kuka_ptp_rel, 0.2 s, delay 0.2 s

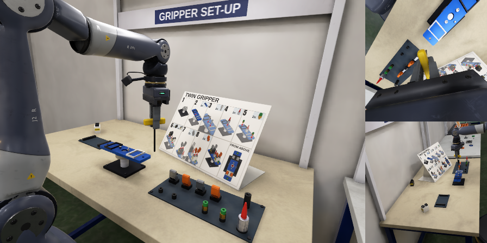R joints 2 12 81 0 87 -153, 439 -16 193, -1 -1 -100, 49 87 -1, 15. Torso joints 406. Base. Camera -42 -423 373, 82 51 -26, 54 -84 5

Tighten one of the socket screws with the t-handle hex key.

PTP_REL {A1 -7.19, A2 0.43, A3 -0.48, A4 0.02, A5 0.06, A6 -2.27}
GRIP(0.0)
